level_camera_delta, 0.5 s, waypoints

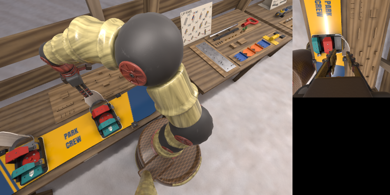R -341 573 355, -4 100 6, -52 -7 85, 36. Base. Camera 865, 0 88 48, 100 0 0

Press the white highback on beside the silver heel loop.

R515487474499500499555 B500500500
